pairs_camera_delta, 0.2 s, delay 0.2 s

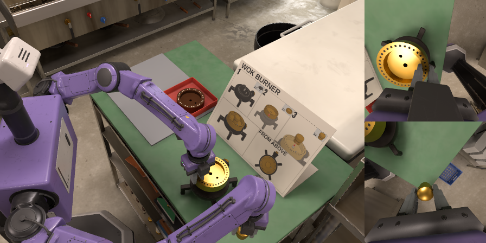R 170 304 934, 0 65 76, 99 13 -11, 39. L 48 180 1079, 0 65 76, -90 33 -29, 16. Base. Camera 1056, 0 -65 -76

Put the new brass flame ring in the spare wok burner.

R: position x=-1 y=-1 z=-1 rotation rx=+0.0 ry=+0.1 rz=+0.0 grip=-39 | L: position x=-1 y=+9 z=+11 rotation rx=+0.5 ry=+1.6 rz=-0.9 grip=-16 | base forward=+0 left=+0 turn_left=+0.0
